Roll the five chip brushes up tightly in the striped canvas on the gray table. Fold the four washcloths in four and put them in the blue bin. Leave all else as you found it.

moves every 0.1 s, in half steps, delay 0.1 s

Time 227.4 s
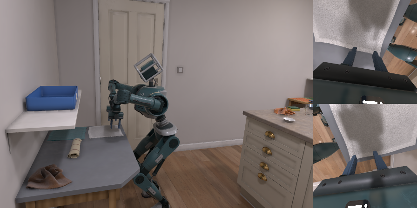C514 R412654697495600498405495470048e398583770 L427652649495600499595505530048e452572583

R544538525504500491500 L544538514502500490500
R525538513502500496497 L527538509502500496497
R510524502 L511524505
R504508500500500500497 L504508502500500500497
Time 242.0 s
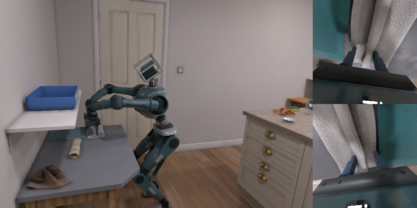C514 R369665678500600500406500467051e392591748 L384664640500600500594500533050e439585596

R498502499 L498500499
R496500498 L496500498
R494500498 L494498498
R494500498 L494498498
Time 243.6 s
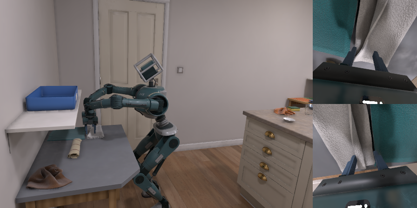C514 R365662677500600500406500467051e392590746 L380660638500600500594500533050e439585597

hold
hold
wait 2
R504492502 L504492502
R509486504 L510486502
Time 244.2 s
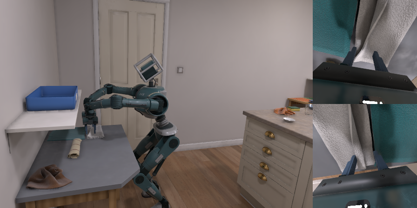C514 R366662677500600500406500467051e392590746 L380660638500600500594500533050e439585597

R511482505 L512482503
R511482505500500500497 L511482505
R514474504 L513474505
R517466505 L517466505500500500497e509474493
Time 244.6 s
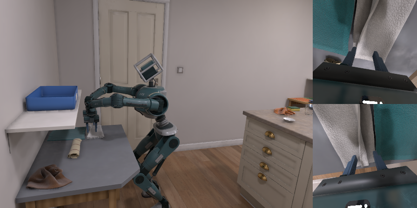C514 R368658678500600500406500467048e392588748 L382656639500600500594500533050e440583596

R518460508 L517460505e509472495
R517462507 L516462504e509474495
R509478504 L509476504
L504492502
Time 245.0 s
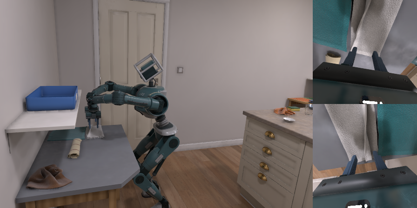C514 R371650679500600500406500467048e393584751 L386648640500600500594500533047e442577594

R500502500
hold
hold
R500500500
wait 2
R505510504500500500494
R511522509
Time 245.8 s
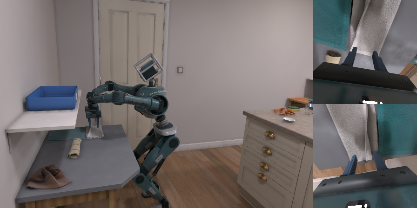C514 R372650679500600500406500467048e393583751 L386648641500600500594500533047e442577594

R515528511500500500494
R515528511500500500494e502504512
R515528511500500500494
R513526510500500500494
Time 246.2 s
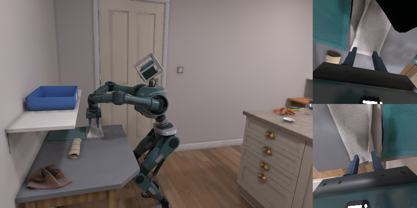C514 R374655681500600500406500467036e393585753 L386648641500600500594500533047e442577594

R512526507500500500494
R509526504500500500494
R507526503500500500494
R506524502500500500494
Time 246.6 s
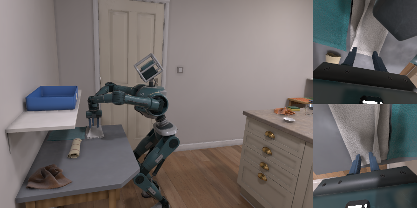C514 R377661683500600500406500467024e393587754 L386648641500600500594500533047e442577594

R498514499500500500494
R489504495500500500496
R483498493
R483498495
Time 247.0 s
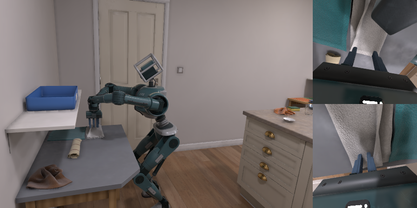C514 R377664683500600500406500467014e393589754 L386648641500600500594500533047e442577594

R481498494
R479496493
R478494491
R478496491
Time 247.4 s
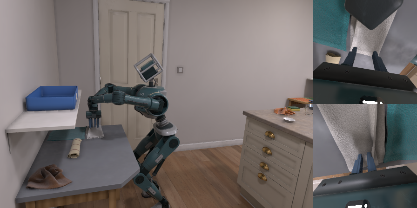C514 R372663681500600500406500467014e392590752 L386648641500600500594500533047e442577594

R479498493
R479498493
R479498493
R483496493500500500506e499494487
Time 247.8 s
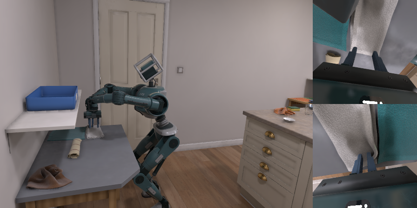C514 R368663680500600500406500467014e392590749 L386648641500600500594500533047e442577594

R491486496500496500500 L506502502500496500500
R501476498500490500508 L513506505500490500500
R504470500500488500500 L515506506500488500500
R506470501500486500505 L514506508500486500500
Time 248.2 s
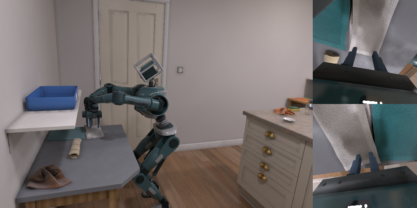C514 R366660679500600500407500464024e392588748 L387649641500600500593500536047e442577594

R508480497498480499500 L518506514502480501500
R510490496496476498505 L523506518504474502500
R511494494494472498500 L526504520506472502500
R511494494494470498505 L526506520505472504500e510486491
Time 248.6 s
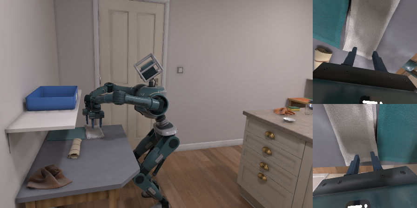C514 R367655678501600499412500453033e392587749 L391650643499600501588500547047e443576593

R513494495495470496500 L524506519505472504500
R513496495495472496505 L524506519506470502497
R511496494495472496500 L524506519506470502500
R511494494496472498500e501496503 L523506518505474504500
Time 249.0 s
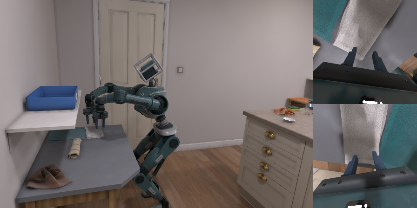C514 R370654677504600496424500435043e392588750 L396651648496600504576500565047e445574591

R508496497498482499500 L515502511501484503500
R503498499 L507500505500494500500
hold
hold
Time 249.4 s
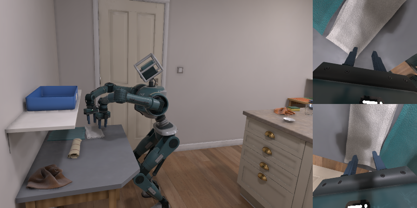C514 R372653676506600495435500424044e392588750 L400652651493600505565500576044e445573591

hold
hold
R499502493498488499500 L499504506502488501500
R500506485499476497500 L498506514501474503500
R502508481499470497500 L498506519500470504500
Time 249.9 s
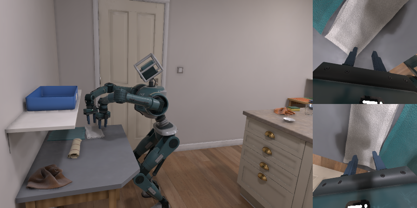C514 R371654675507600494439500420044e392588750 L400652652493600506561500580044e445573591

R502506481499470497500 L500506520502470505500e492490518
R500504480497470497500 L500506520503470503500e496486516
R500506480497470497500 L498506519503470503503
R501506483499470497500 L499506517501470503500
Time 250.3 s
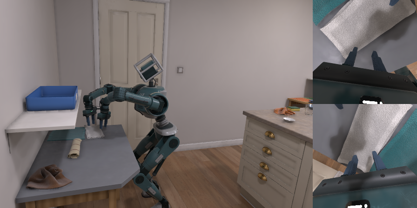C514 R372655671511599495459500409044e391590745 L400653656489599505541500591044e444571595

R501506483499470497500 L501506518501470503500
R500506480499470497500 L501504518501470503500
R499508482499470497500e501504472 L498506519502472505500
R499506482499472497500e502498470 L494506515500472504500
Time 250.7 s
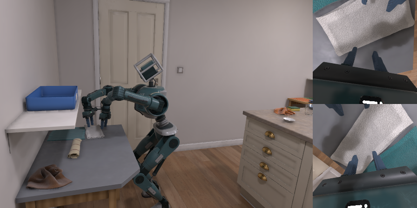C514 R372656667515599497480500402044e391592739 L400655660486599503520500598047e442570599

R498506484499474497500e502506475 L489508511501472503500
R499508487501474498500e503508477 L485508509501472503500
R499510487501472498500 L485510509499474502500
R497510486501472498500 L485508509499474502500
